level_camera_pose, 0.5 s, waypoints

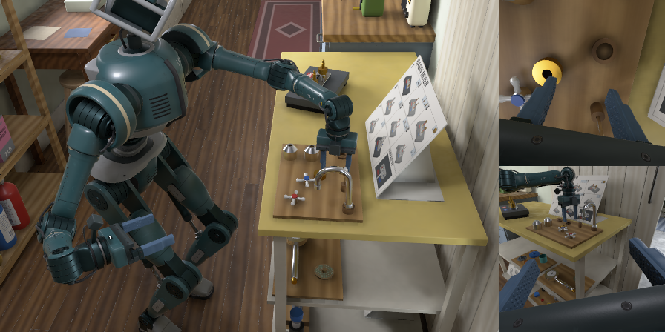R -242 769 797, 84 7 54, 54 -23 -81, 110. L 218 893 1166, 1 100 1, 96 -1 -29, 60. Base. Camera 952, -3 60 80, 100 5 0
R440692449584507554554477419110 L554723542501600501596499471060 B500500500

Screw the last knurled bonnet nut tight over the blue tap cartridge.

L544723545501600501584500446060
